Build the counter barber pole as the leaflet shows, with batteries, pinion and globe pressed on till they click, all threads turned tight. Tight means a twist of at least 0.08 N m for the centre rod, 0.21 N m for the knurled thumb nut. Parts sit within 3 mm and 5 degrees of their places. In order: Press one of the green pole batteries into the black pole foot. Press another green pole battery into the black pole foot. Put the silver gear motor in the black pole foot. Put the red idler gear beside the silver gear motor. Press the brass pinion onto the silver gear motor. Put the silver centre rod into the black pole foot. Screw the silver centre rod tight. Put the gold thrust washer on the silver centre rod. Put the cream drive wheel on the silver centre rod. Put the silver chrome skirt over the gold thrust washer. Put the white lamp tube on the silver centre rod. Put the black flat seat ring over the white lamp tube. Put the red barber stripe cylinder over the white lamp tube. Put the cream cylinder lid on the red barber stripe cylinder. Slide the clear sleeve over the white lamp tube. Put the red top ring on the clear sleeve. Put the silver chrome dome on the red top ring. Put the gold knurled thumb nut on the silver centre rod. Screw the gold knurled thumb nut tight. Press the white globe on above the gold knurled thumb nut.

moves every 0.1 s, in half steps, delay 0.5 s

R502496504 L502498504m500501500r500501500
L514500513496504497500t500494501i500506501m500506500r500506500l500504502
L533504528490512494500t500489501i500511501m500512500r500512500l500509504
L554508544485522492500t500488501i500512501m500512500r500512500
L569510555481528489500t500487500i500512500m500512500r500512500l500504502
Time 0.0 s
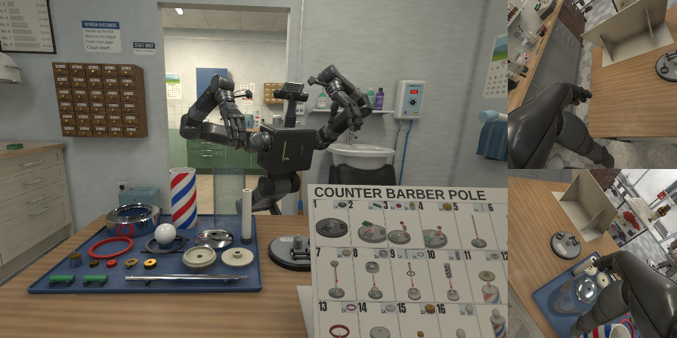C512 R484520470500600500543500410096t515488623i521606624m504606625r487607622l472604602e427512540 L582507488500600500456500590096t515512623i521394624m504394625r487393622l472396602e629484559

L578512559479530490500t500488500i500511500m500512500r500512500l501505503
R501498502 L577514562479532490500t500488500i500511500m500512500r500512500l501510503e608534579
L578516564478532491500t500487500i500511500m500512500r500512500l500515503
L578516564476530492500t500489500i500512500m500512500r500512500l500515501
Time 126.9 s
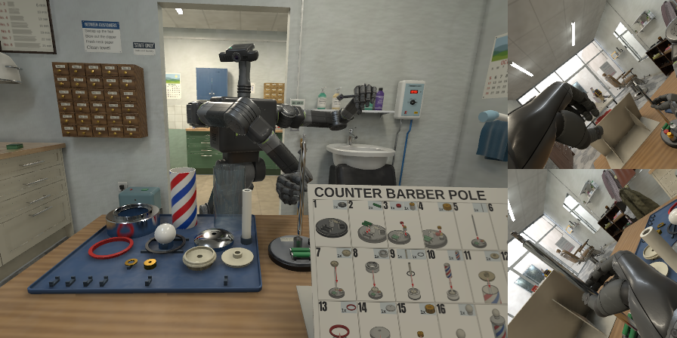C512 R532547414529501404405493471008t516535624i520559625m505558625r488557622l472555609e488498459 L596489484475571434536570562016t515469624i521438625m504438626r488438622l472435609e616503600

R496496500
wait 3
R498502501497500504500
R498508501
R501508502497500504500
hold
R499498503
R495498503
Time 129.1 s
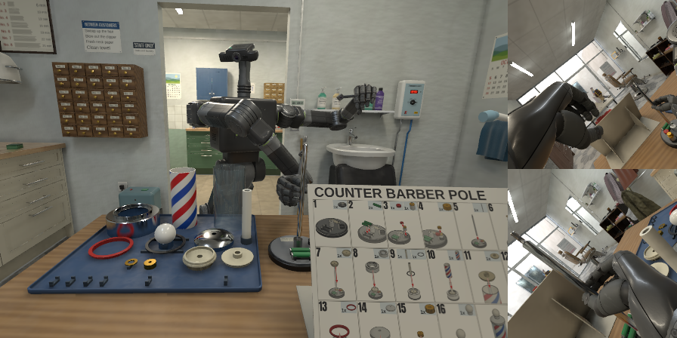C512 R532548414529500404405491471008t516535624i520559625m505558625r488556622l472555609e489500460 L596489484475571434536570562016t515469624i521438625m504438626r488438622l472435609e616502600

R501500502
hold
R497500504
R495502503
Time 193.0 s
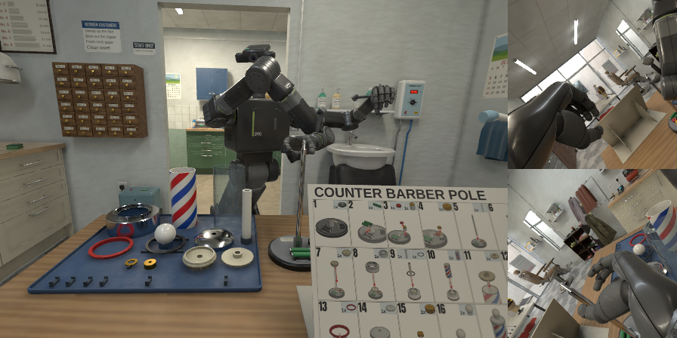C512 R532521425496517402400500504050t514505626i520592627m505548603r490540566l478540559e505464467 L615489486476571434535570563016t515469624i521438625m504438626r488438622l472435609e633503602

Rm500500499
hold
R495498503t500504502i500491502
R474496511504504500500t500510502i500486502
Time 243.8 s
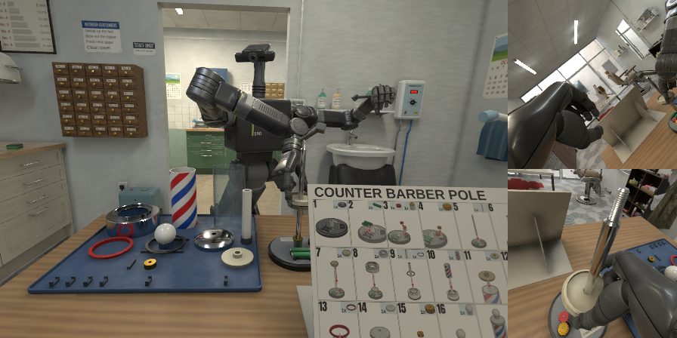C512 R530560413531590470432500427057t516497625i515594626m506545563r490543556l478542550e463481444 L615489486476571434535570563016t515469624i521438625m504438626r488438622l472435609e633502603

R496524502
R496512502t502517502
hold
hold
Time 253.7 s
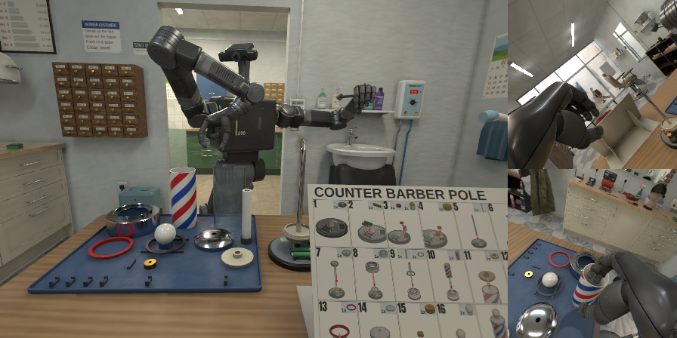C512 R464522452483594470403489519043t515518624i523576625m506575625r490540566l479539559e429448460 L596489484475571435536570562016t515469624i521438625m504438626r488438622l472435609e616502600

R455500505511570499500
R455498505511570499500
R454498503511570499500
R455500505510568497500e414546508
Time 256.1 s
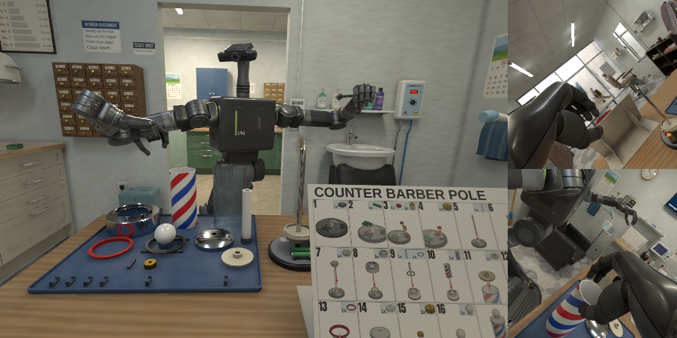C512 R409531461540591513588458523043t515518625i523576625m506576625r490540566l479539560e360520514 L595489484475571434536570562016t515469624i521438625m504438626r488438622l472435609e616502600

R430590469498508501500e496486479
R434586469e495478464
R445574472e499484458
R459558476
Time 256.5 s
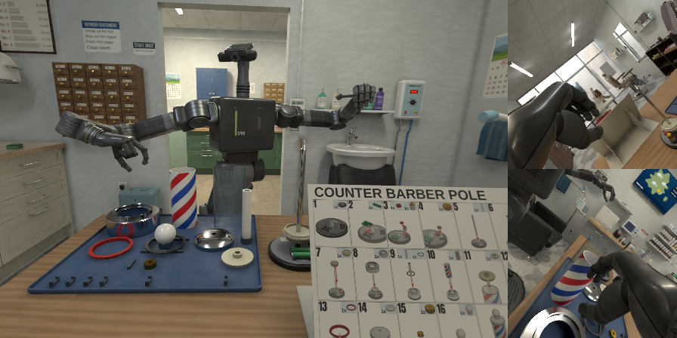C512 R395545457544590504590456506043t515518625i523576625m506576625r490540566l479539560e361523524 L595489484475571434536570562016t515469624i521438625m504438626r488438622l472435609e616502599

R477532487
hold
hold
hold
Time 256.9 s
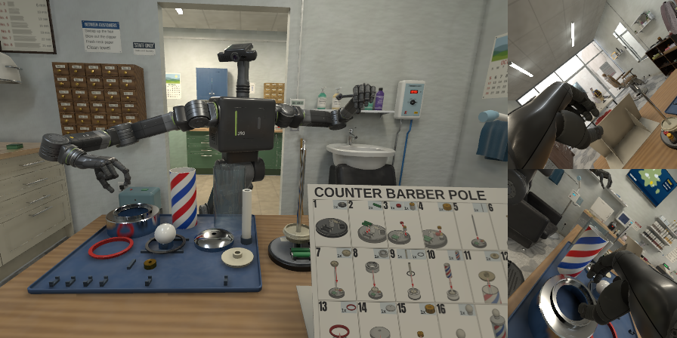C512 R381563450544590502590456503043t515518625i523576625m506576625r490540566l479539560e360521518 L595489484475571434536570562016t515469624i521438625m504438626r488438622l472435609e616502599

hold
hold
hold
R505498497
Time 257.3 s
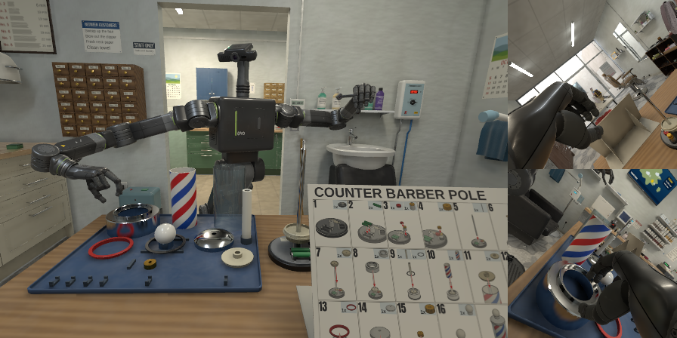C512 R379566450544590501590456503043t515518625i523576625m506576625r490540566l479539560e360521514 L595489484475571434536570562016t515469624i521438625m504438626r488438622l472435609e616502600

R507500496
R507500496
hold
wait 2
R501520497500502500500
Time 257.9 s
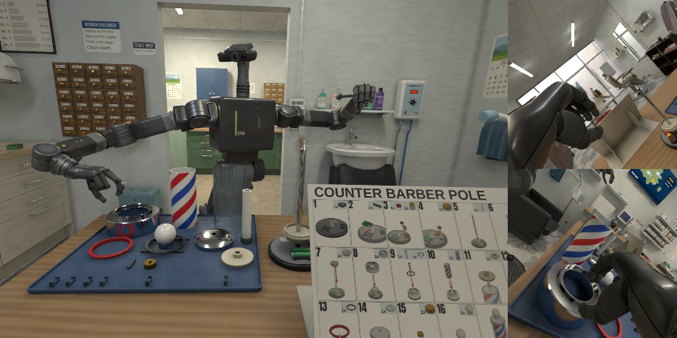C512 R380566449544590501590456503043t515518625i523576625m506576625r490540566l479539560e360521514 L595489484475571434536570562016t515469624i521438625m504438626r488438622l472435609e616502599

R500542496
R499556494
R499552494e508518480
R500542496
R501532497
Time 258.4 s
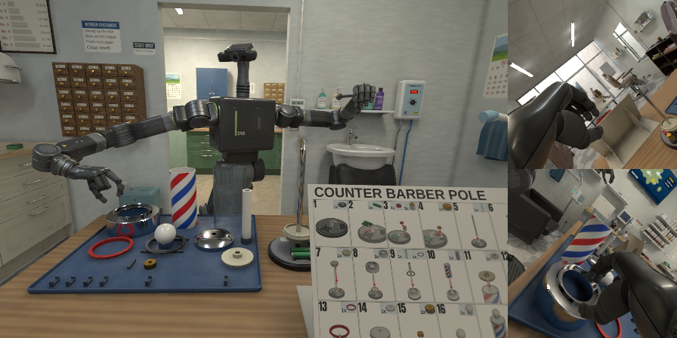C512 R380567449544590501590456503043t515518625i523576625m506576625r490540566l479539560e360521514 L595489484475571434536570562016t515469624i521438625m504438626r488438622l472435609e616502599

R502518499
hold
R502500499
R502498499500500500500t500503500i500497500m500497500
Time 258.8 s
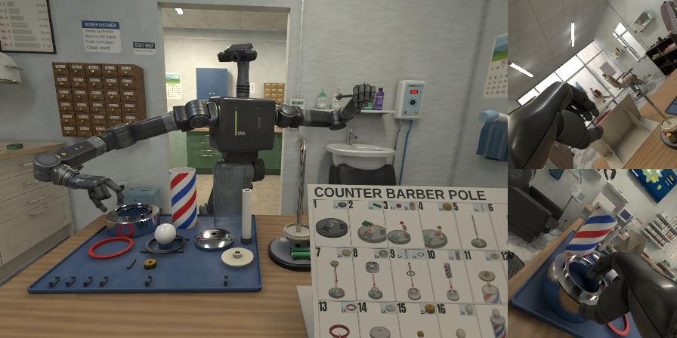C512 R380577448544590501590456502043t515518625i523576625m506576625r490540566l479539560e362524511 L595489484475571434536570562016t515469624i521438625m504438626r488438622l472435609e616502599

Rt500509500i500492500m500492500
Rt500512500i500488500m500488500
Rt500512500i500488500m500488500
Rt500502499i500499499m500499499r500500499
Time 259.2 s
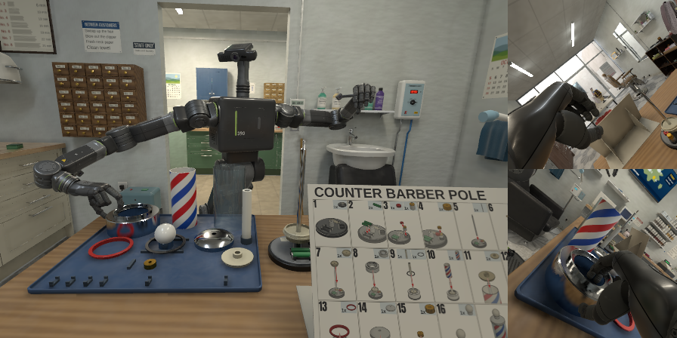C512 R379579448544590501590456502043t515518625i523576625m506576625r490540566l479539560e362524510 L595489484475571434536570562016t515469624i521438625m504438626r488438622l472435609e616502600

R502500499t501510497i499498499m500497498r500500498l500500498
Rt502518494i499494497m499494496r500500497
Rt502521494i499492498m499491497r500500497l501500497
Rt502521494i499490497m499489496r500500497
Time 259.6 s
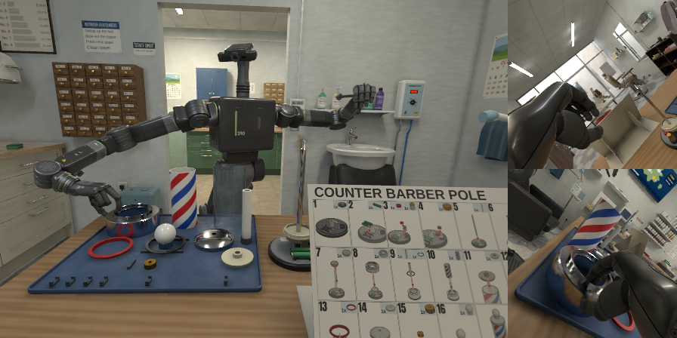C512 R379579448544590501590456502026t515525625i524566626m507567626r490540566l479539560e362524510 L595489484475571434536570562016t515469624i521438625m504438626r488438622l472435609e616502600

Rt502520494r500500497l501501498
Rr500500497l500500498
Rr500500497l500500498
hold
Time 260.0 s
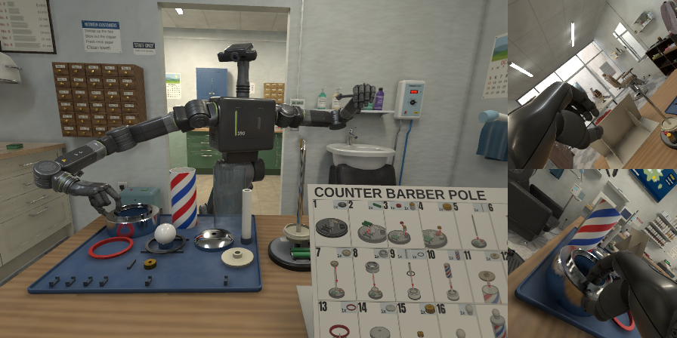C512 R379579448544590501590456502025t515527624i523567625m506567625r490540564l479539557e362524510 L595489484475571434536570562016t515469624i521438625m504438626r488438622l472435609e616502599

Rr500501497l500501498
R502494499
R502486499
R504472498r499501498l500501498
R504458495
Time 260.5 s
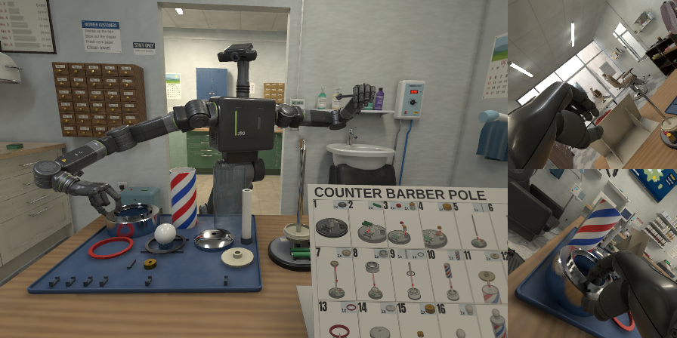C512 R379579448544590501590456502024t515528624i523566625m506567625r490540559l479540554e362524510 L595489484475571434536570562016t515469624i521438625m504438626r488438622l472435609e616502599

R513440486
R524416472501498497500r500502499e495478491
R533398458501496497500e498476479
R538388451499494498500
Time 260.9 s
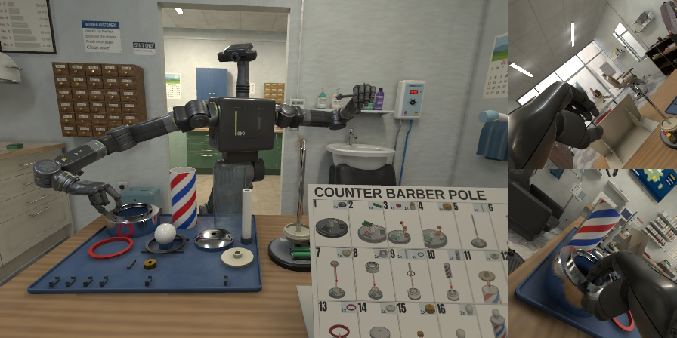C512 R379577448543590501590457502024t515528624i523566625m506567625r490541557l478541552e362523511 L595489484475571434536570562016t515469624i521438625m504438626r488438622l472435609e616502599

R540386450500494500500e498454461
R541386452499494498500
R541386452501496497500
R541386452501496497500
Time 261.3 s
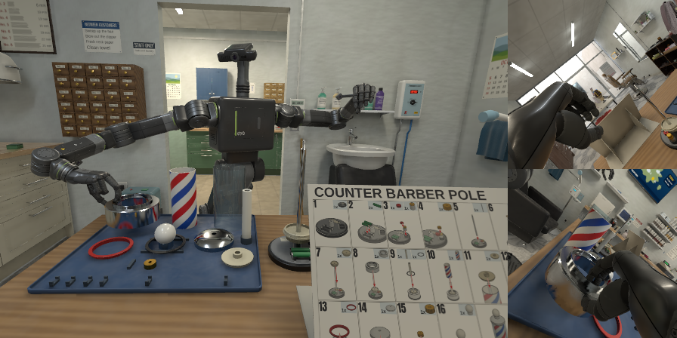C512 R383561443544590502590456503024t515528624i523566625m506567625r490543556l478542551e361519510 L595489484475571434536570562016t515469624i521438625m504438626r488438622l472435609e616502600

R546388449502494499500
R553392450
R562396450499494498500
R569402451499494498500
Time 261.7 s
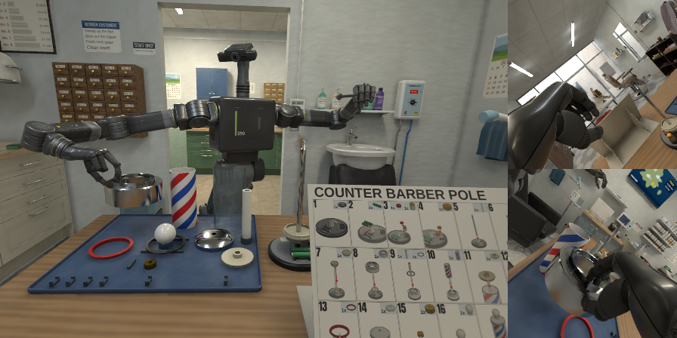C512 R390540434544590503590456507024t515528624i523567625m506567625r490543556l478542551e361511502 L595489484475571434536570562016t515469624i521438625m504438626r488438622l472435609e616502600

R578410451
R587418451499496498500
R595428453499496498500
R602436454499494498500e545446443
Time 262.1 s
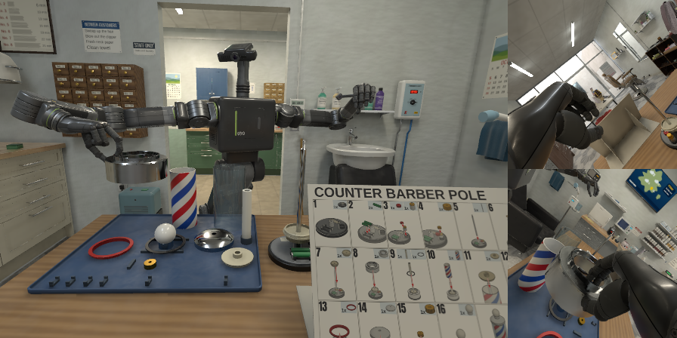C512 R398523425543590505590457509024t515528624i523567625m506567625r490543556l478542551e363503491 L595489484475571435536570562016t515469624i521438625m504438626r488438622l472435609e616502600

R610448457501494497500
R614456459
R618466462499496498500
R619474464499496498500
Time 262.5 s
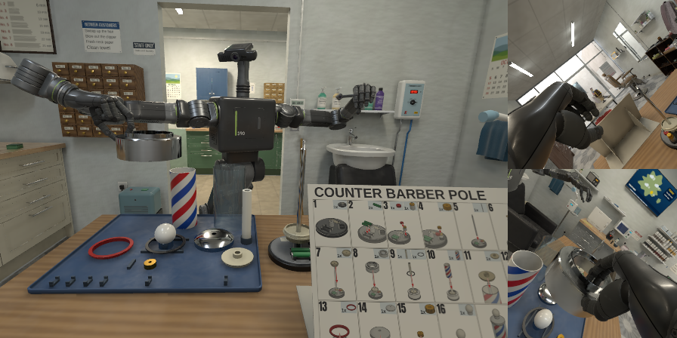C512 R414508416543590506589457513024t515528624i523567625m506567625r490543556l478542551e370493480 L595489483475571435536570562016t515469624i521438625m504438626r488438622l472435609e616502600

R621478465499494498500
R622482466
R623482468499496498500
R622482471499496498500
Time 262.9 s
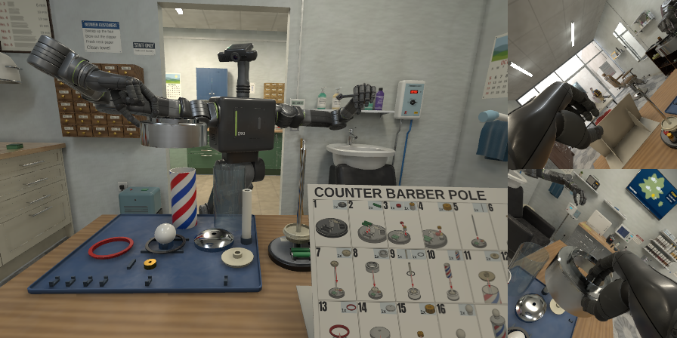C512 R435499408543590508589456515024t515528624i523567625m506567625r490543556l478542551e379484469 L595489483475571435536570562016t515469624i521438625m504438626r488438622l472435609e616502600

R622482480499494498500e585474459
R625484490
R623488504499496498500
R624492517501496497500
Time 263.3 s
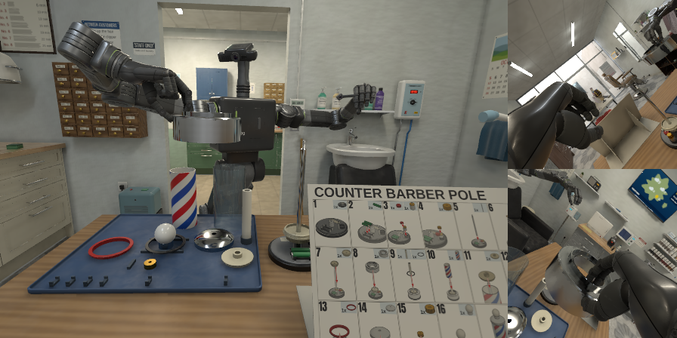C512 R458496401543590509588456518024t515528624i523567625m506567625r490543556l478542551e393479459 L595489483475571435536570562016t515469624i521438625m504438626r488438622l472435609e616502600

R618492529499496498500
R618494536499496498500
R611500542499496498500
R604514541501496497500
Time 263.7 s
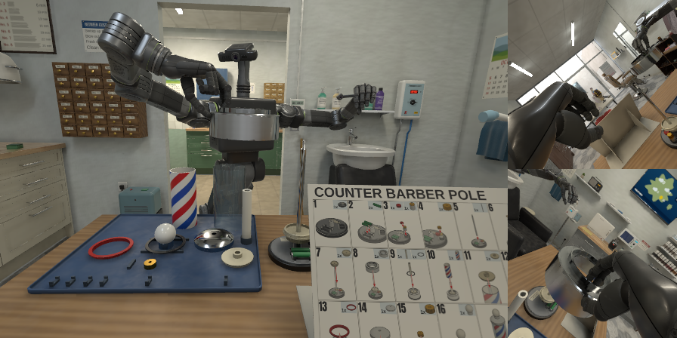C512 R485494398542590511587457522024t515528624i523567625m506567625r490543556l478542551e408474452 L596489483475571435536570562016t515469624i521438625m504438626r488438622l472435609e616502600

R576536530501496497500e533508490
R540568517e511524490
R507592505e489536492
R494602501
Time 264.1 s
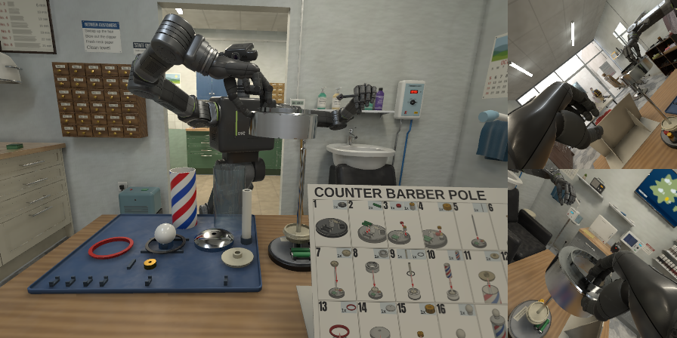C512 R504494403541590512587457524024t515528624i523567625m506567625r490543556l478542551e419473449 L596489483475571435536570562016t515469624i521438625m504438626r488438622l472435609e616502600

R493600499
R496600500
R496600502
R497602504
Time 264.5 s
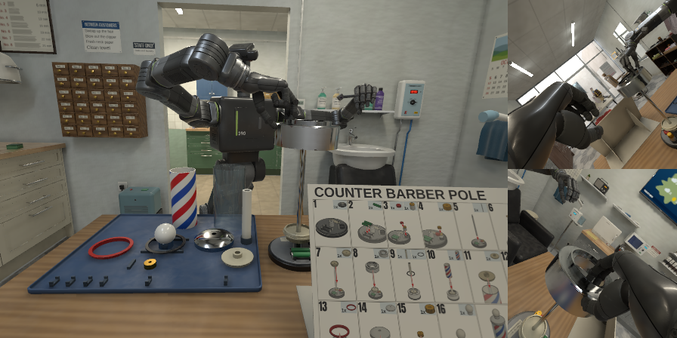C512 R515506407541590513586457526024t515528624i523567625m506567625r490543556l478542551e422476447 L596489483475571435536570562016t515469624i521438625m504438626r488438622l472435609e616502600

R497600504
R496602502
R496600502
R498602501
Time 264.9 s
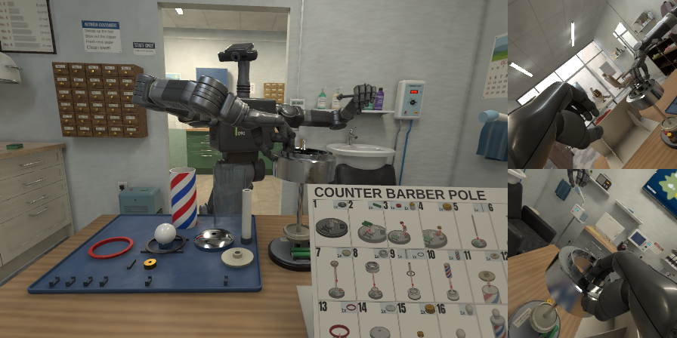C512 R515526407542590513586456525024t515528624i523567625m506567625r490543556l478542551e421485445 L596489483475571435536570562016t515469624i521438625m504438626r488438622l472435609e616502600

R498600501
R498600501
R496592502
R497578504
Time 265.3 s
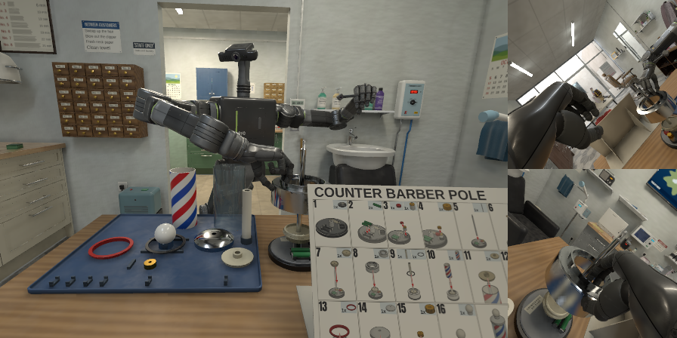C512 R515548407542590513586456525024t515528624i523567625m506567625r490543556l478542551e422496444 L596489483475571435536570562016t515469624i521438625m504438626r488438622l472435609e616502600

R496554502
R498528501
hold
hold
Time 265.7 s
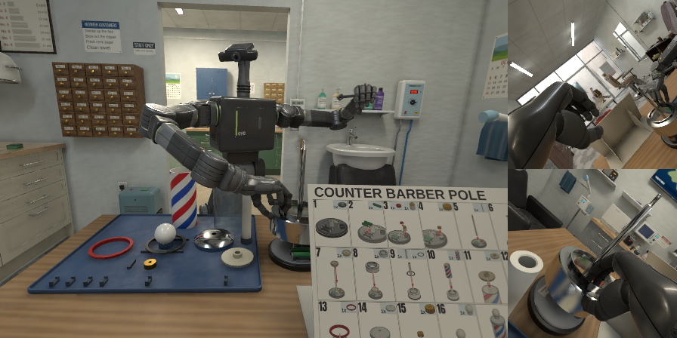C512 R515567407542590513586456526024t515528624i523567625m506567625r490543556l478542551e425507444 L596489483475571435536570562016t515469624i521438625m504438626r488438622l472435609e616502600

hold
hold
R496496502
R496498502498500496500
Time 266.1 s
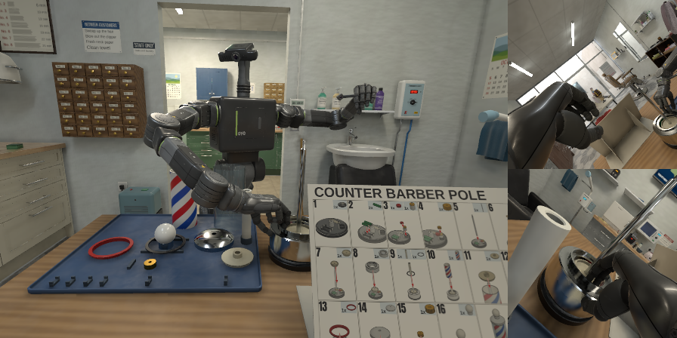C512 R515573407542590513586456526024t515528624i523567625m506567625r490543556l478542551e427511444 L596489483475571435536570562016t515469624i521438625m504438626r488438622l472435609e616502600

R495502503497500495500
R493506504499500494500e497504499
R495508503499500494500e498504501
R496508502e503506501
R498508501e504510500
R498506501e504508500
